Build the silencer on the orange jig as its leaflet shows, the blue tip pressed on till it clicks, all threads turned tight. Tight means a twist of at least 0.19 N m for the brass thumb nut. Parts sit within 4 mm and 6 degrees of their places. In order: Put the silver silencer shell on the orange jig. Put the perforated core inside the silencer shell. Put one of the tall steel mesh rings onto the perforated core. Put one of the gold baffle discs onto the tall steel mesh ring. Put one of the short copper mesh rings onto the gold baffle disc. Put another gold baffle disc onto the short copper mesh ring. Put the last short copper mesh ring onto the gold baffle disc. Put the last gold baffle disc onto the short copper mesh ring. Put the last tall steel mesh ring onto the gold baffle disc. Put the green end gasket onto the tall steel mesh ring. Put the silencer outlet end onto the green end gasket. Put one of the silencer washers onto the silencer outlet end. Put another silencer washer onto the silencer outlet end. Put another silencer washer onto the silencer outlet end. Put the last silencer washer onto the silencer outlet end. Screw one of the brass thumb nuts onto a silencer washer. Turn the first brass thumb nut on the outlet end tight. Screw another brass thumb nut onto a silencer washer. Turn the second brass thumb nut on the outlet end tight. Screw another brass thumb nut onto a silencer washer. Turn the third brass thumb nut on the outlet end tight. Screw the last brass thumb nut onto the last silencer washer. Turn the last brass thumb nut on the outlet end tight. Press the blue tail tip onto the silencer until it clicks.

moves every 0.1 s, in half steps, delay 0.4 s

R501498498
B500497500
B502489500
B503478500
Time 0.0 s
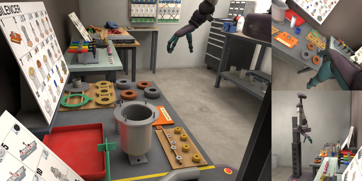C525 R559558498500600500401500486096t515488623i521606624m504606625r487607622l472604602e602424479

R499502504 B505466499
B506456499
B508449499
B508443499
B509439499
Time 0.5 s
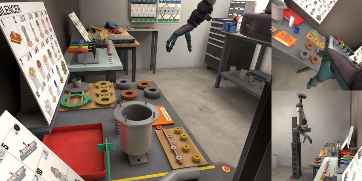C525 R558557503500600500401500486096t515488623i521606624m504606625r487607622l472604602e601424483

B509437499
B509438499
B509440499
B508443500
B507449500
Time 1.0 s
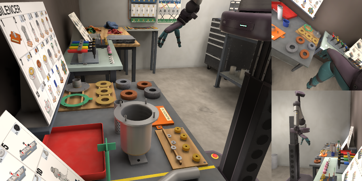C525 R550558533500600500401500486096t515488623i521606624m504606625r487607622l472604602e593424510

B506457499
B505467499
B503477500
B502488500
hold
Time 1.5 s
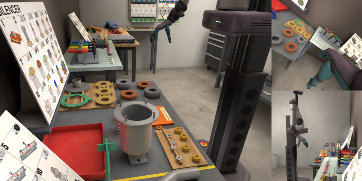C525 R541558564500600500401500486096t515488623i521606624m504606625r487607622l472604602e584424541

hold
hold
hold
hold
hold
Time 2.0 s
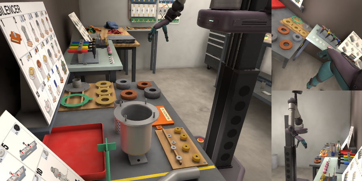C525 R539558571500600500401500486096t515488623i521606624m504606625r487607622l472604602e581424552

hold
hold
hold
Re500500494
Re501502489
R501496498e501504481
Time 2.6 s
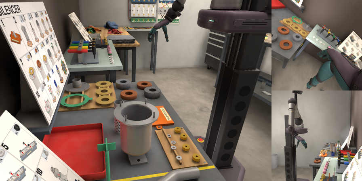C525 R539558572500600500401500486096t515488623i521606624m504606625r487607622l472604602e581424552

Re499506475
Re500508471
Re501512466
Re502516464
Re503518462
Re503520460
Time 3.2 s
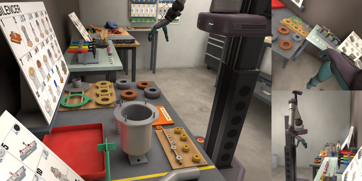C525 R539557571500600500401500486096t515488623i521606624m504606625r487607622l472604602e581425549

Re503520460
Re503522462
R500500500e505520465
Re504520472
Re504516478
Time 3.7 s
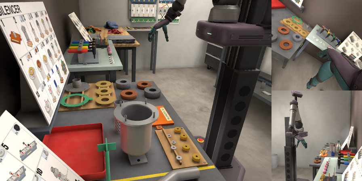C525 R539557571500600500401500486096t515488623i521606624m504606625r487607622l472604602e582428542

R502500499
Re501508489
hold
hold
hold
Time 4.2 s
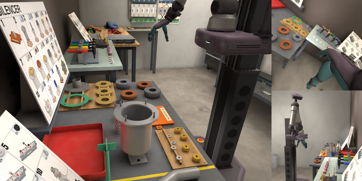C525 R539557572500600500401500486096t515488623i521606624m504606625r487607622l472604602e583432535

hold
R495500483t500511501i500489501m500488500r500488500l500491504
R490502465499500498500
R480504431501500496500t500514501i500487500m500488500r500489500l500493503
R473506401502500493500t500512500i500489500m500488500r500489500l501493503
R467506378502498493500t500512500i500488500m500488500r500488500l501486503
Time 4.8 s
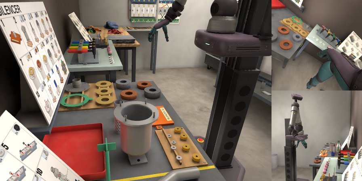C525 R539558572500600500401500486096t515488623i521606624m504606625r487607622l472604602e583433534

R463506367502498491500t500512500i500488500m500488500r500488500l500488502e496474449
R462506363502498491500t500505500i500498500m500499500r500494500
R462506363502500491500t501521497i500490499m500495499r500494500l500496500
R462506363500500492500t500502500i500497500m500496500
R462506361500500492500t500504500i500496500m500497500
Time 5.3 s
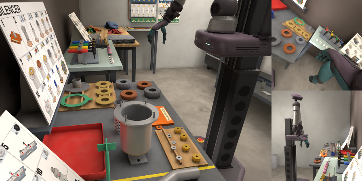C525 R535558557503600501401503486064t515507625i521586625m504586625r488587622l473589608e582429527

R462506361500498494500t499493501i500502500m500498500
R464506363502498493500i500501500m500499500
R464506363502498491500t500497500
R464506363502498491500
R464506361500500492500e446500416
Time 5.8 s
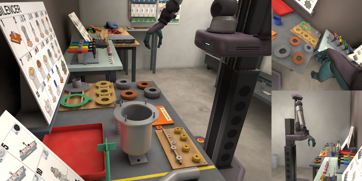C525 R527560529509600501401509486043t515520624i521576625m504578625r488578622l473580609e580426517

R462508361500500492500e447502405
R462506363500500492500e454506399
R462506361500500492500e460508391
R464506361502500491500
R464506361
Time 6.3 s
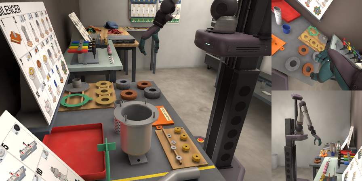C525 R519561500515599503402516485046t515516624i521577625m504577625r488578622l473580609e571425505

R464506361502498493500
R462506363500498494500e478524411
R462506363500498492500
R462506363500498492500
R464506363502498491500
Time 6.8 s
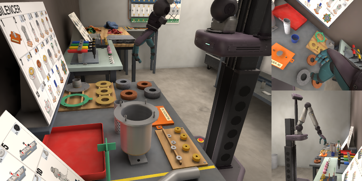C525 R511563472522598504404522485046t515516624i521577625m504577625r488578622l473580609e563427483

R464506363502500491500
R463506365500500492500
R463506365500500492500
R463506367500498494500
R463506365500498494500
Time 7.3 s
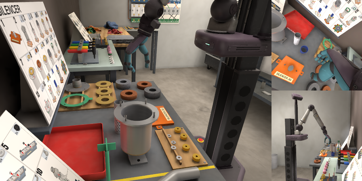C525 R503564443527596505405528484046t515516624i521577625m504577625r488578622l473580609e558432466

R463506365500498494500
R463506365500500492500
R463506365500500492500
R463506367500500492500
R464504369500500494500
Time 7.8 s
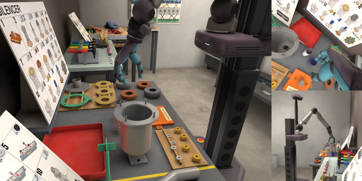C525 R495566414533594507407534484046t515516624i521577625m504577625r488578622l473580609e552442453

R464504377500498494500
R473502401501498496500
R482502430499500496500
R489498464
R496498485
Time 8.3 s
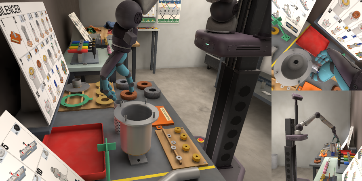C525 R488568385539592507410540484046t515516624i521577625m504577625r488578622l473580609e545459440

hold
R502498501500500500500
hold
hold
hold
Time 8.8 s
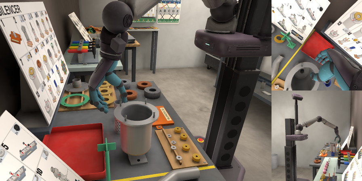C525 R484568371542591508411542484046t515516624i521577625m504577625r488578622l473580609e542472433

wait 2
R501498502
R501500502
R503510503500498500500
R506522505500494500500
R508540506500492500500
R510550505500490500500
R516554506
R521554507
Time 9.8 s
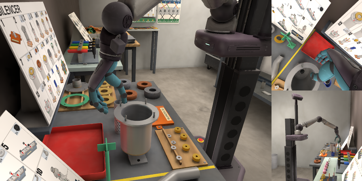C525 R484569371542591508411543483046t515516624i521577625m504577625r488578622l473580609e542472433

R521548507498498501500
R516542506
R512536505
R509530504
R507518502
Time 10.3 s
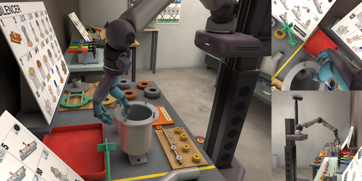C525 R486580372541590510412543479046t515516624i521577625m504577625r488578622l473580609e541476432

hold
hold
hold
hold
hold
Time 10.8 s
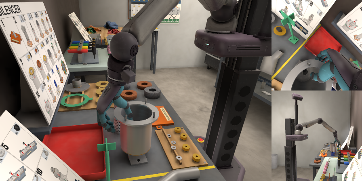C525 R488587372541591510412543478046t515516624i521577625m504577625r488578622l473580609e541479431

R501496504
hold
R503496503
R503496503
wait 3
Rt500505500i500495500m500495500r500495500l500495500
hold
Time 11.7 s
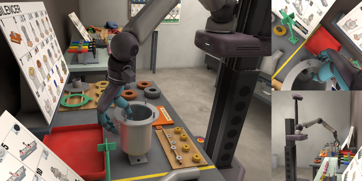C525 R488587372541591510412542478046t515516624i521577625m504577625r488578622l473580609e541478431

Rt500505500i500495500m500495500r500495500l500495500
Rt500504500i500495500m500495500r500495500l500495500
Rt500504500i500495500m500495500r500495500l500495500
Rt500504500i500495500m500495500r500495500l500495500
Rt500504500i500495500m500495500r500495500l500495500
Rt500504500i500495500m500495500r500495500l500495500
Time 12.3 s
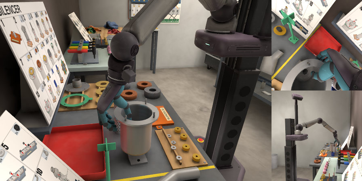C525 R488586372541591510412542478036t515521624i521572625m504572625r488572622l473574609e541478431

Rt500504500i500495500m500495500r500495500l500495500
Rt500505500i500495500m500495500r500494500l500495500
Rt500505500i500495500m500495500r500494500l500495500
Rt500505500i500495500m500495500r500494500l500495500
Rt500505500i500495500m500495500r500494500l500495500
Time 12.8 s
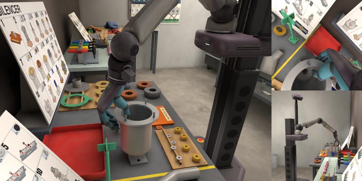C525 R488586372541591510412542478022t515527624i521564625m504564625r488564622l472566609e541478431

Rt500505500i500499500m500495500r500494500l500495500
Rt500505500m500497500r500495500l500495500
Rt500505500m500500499l500495500
Rt500501499i500498499m500498499r500498500
Rt502517493i499488496m500493497
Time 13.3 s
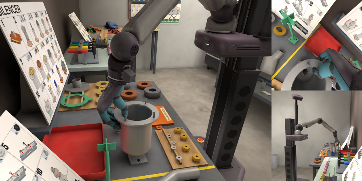C525 R488586372541591510412542478008t515534625i521558626m504557626r488555622l472558609e541478431

Rt504533482i499479491m501487494
Rt506541473i498473486m501484491
Rt506539475i496475487m501483491
Rt505538476
R503498503501500498500t506537476
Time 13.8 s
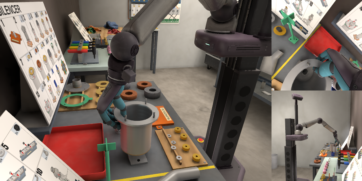C525 R488586372541591510412542478000t516541623i521556625m504556626r488550622l472553609e541478431

hold
hold
R506488505
R506478507
R509458518
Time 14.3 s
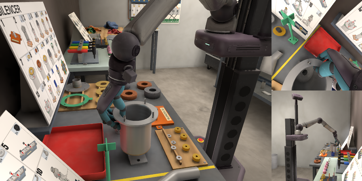C525 R488587372539591510411540478000t515543622i522555625m504556626r488550622l472552609e542478430

R512438534t507536477i497474486m501481489
R521432567
R530434597501502496500
R541450621501504496500e513406565
R544458631e514410571
R550468637501504498500e516418570
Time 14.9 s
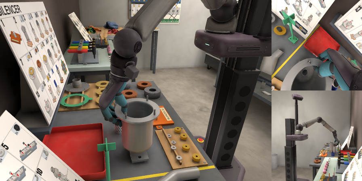C525 R489583374539591510411541478000t515543622i522556625m504556626r488550622l472552609e543473432

R550472637
R550476635501504498500
R546482630
R542486615
R534490596501502496500
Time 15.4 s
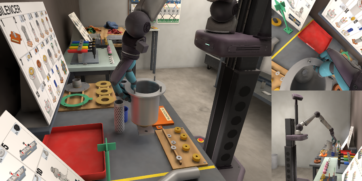C525 R497574398539592509411540480000t515543622i521556625m503555625r488550622l472552609e547452444

R526492569
R518492547
R510492526
hold
hold
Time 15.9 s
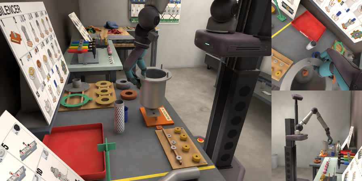C525 R506572423539592508410539482000t515543622i521556625m503555625r488550622l472552609e552440456

hold
Rt507535478i498473485
R501492502500500494500
hold
hold
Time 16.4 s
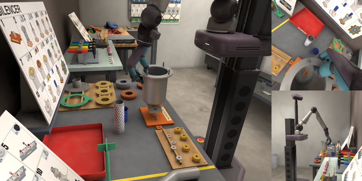C525 R508572429539592508410539482000t515543622i521556625m503555625r488550622l472552609e552439459

hold
hold
hold
R502494501
hold
hold
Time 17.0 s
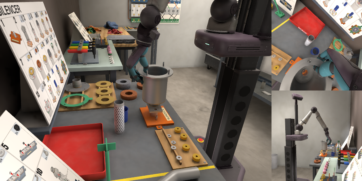C525 R508572429540591508410540482000t515543622i521556625m503555625r488550622l472552609e552439460

Rt506535479m503481489
hold
hold
R503494503
R503496503499496498500
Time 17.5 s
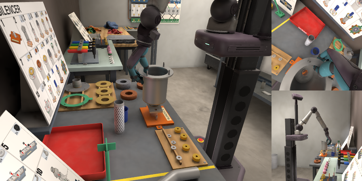C525 R508572429540591508410540482000t515543622i521556625m503555625r488550622l472552609e552439460

R506500505496492499500
R507502504494488500500
R507508504494488500500
R507514504493490498500
R505520503
R503526503
R502530501
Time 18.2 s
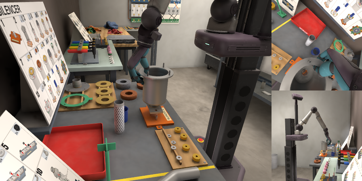C525 R508573429538592507410539478000t515543622i521556625m503555625r488550622l472552609e551439461

R501532502501500498500
R501528502
R501520502
hold
hold
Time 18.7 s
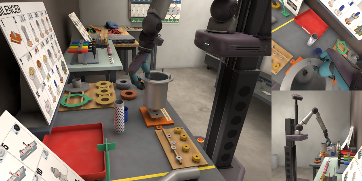C525 R509579429537593506411537473000t515543622i521556625m503555625r488550622l472552609e547442461

hold
R505504503500500500500t505527486i499479490m502485492
Rt501510496i500493497m501495497
R505504503t500499500i500501500m500502500r500501500l500501500
Rt501497500i500504500m501504500r500504500l500504500
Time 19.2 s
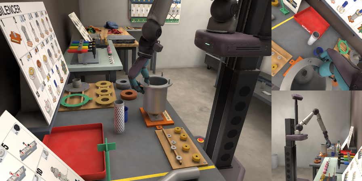C525 R509583429537593506411537473000t515543622i521555625m503555625r488550622l472552609e545445458

Rt500496500i500506500m500506501r500506500l500506500
Rt501482500i500518500m501517500r500518500l500519500
Rt501476501i500518500m501519500r500522500l499518501
Rt501482501i500513500
Rt500492501m501506500r500510499l501510499
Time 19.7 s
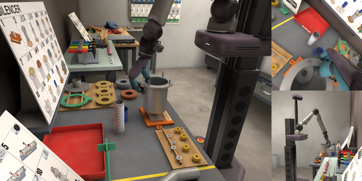C525 R509584429536593506411536473001t514540623i521557625m502556625r488551622l472554609e545446457

Ri500501501l501506499
hold
hold
hold
R501490502
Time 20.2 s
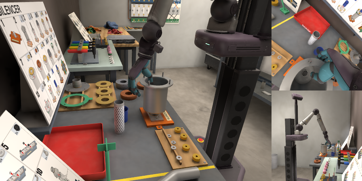C525 R509584429537593506411537473044t515517624i521576625m503576625r487575622l472575610e545446457

R498478501
R489458499
R482440497
R482428497
R487424498
R494436500
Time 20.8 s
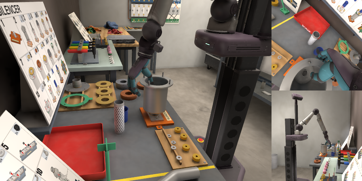C525 R509583429537593506411537473044t515517624i521576626m504576625r487577621l472579609e545445458

R496454501
R501474502
hold
hold
hold
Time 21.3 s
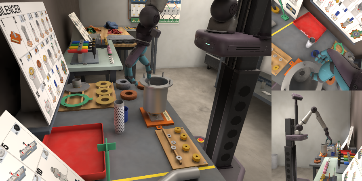C525 R506570428537593506411537473044t515517624i521576626m504576625r487577621l472579609e550438464

R501494502
R501488502
hold
hold
hold
hold
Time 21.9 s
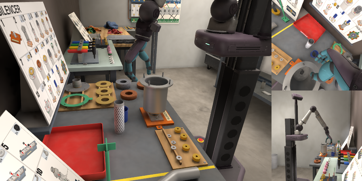C525 R506567428537593506411537473044t515517624i521576626m504576625r487577621l472579609e552436466

hold
Rt500497501i501505501m500502501r500499500
Rt500488502i501514502m501510502r500487496l501494500
Rt500478501i502523500m502520502r501471479l504475492
Rt500476498i502522498m502525500r502467459l507461471
Rt500483497i502515497m502520498r503478456l505469456
Rm501511498r502492471l502487462
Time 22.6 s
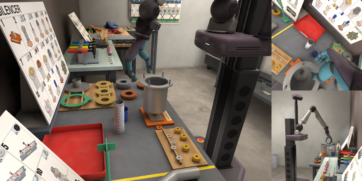C525 R506566428537593506411537473048t515515625i521579627m504577626r487576621l472579609e552436466

Rl500499482
Rr500500494l501500495
R501498502t500505501i500493501m500494500r500501496l500501497
R494496493499500504500t500511501i500485501m500488500
R484496482499500511500t500514501i500486501m500488500
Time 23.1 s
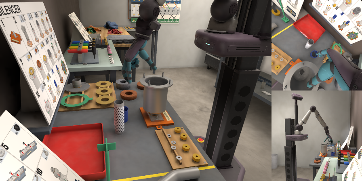C525 R506566428537593506411537473096t515489623i524605624m506606625r490540571l479538564e552436466

R465496458497500520500t500512500i500489500m500488500
R451500437496500528500t500511500i500489500m500488500
R436510423494500535500t500503500i500501500m500497500
R432526418494500537500t501514500i500494500m500494500r500500498l501500499
R433540420494500537500t500504500i500497500m500495500r500500499
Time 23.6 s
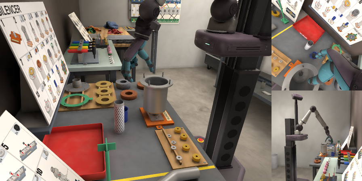C525 R504565426534594506410534473077t515501625i524591626m506594625r490541567l478539560e553436465

R441550427495500535500t500503500i500497500m500495500
R455546444496500528500t500507499i500496499m500495499
R470534463495500520500t500499500i500499500m500499500l500500501
R484518482
Ri500501500
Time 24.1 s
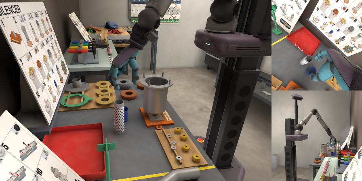C525 R490570410511599502405511472054t515514625i524582626m506583625r490540565l479539559e557443446

R498502501
hold
hold
hold
hold
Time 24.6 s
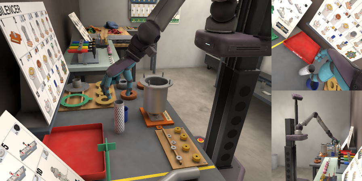C525 R484576403500600500404500472053t515513625i524581625m506581625r490540566l479539560e561454430

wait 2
R504512505
R507524508
R507540508
R504546505
R503542503
R501532502
hold
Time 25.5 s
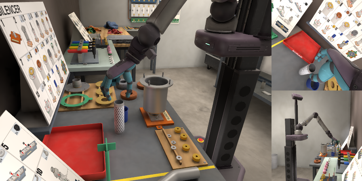C525 R484579404500600500404500472054t515512625i524581625m506581625r490541566l479539560e560455429

R501506502
hold
hold
hold
Rt500505500i500495500m500495500
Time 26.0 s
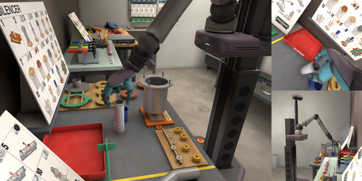C525 R484586404500600500404500472054t515512625i524581625m506581625r490541566l479539560e559461425

hold
Rt500505500i500495500m500495500
Rt500504500i500495500m500495500
Rt500504500i500495500m500495500
Rt500504500i500495500m500495500
Rt500505500i500495500m500495500
Rt500505500i500495500m500495500
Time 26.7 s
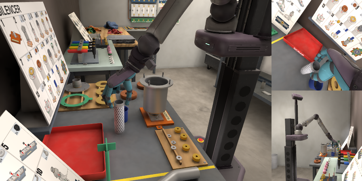C525 R484586404500600500404500472045t515517625i524576625m506576625r490541566l479539560e559462425

Rt499500500i500501500m500495500
Rt500506499i500498500m500498499l500500499
Rt501514497i499494499m500496498r500500498l500500498
Rt501520495i499491498m500493497r500500497l500500497
Rt501515496i499493498m500494497
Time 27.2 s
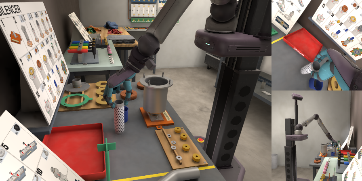C525 R484586404500600500404500472033t515521625i524570626m506569626r490541566l479539560e559462425

Rt501516496i499491498m500492497r499500497l501500497
Rr499500497
Rl501501498
Rt501517496m500491498r500501497l500500498
Rl500500498
Rr500501497l500500498
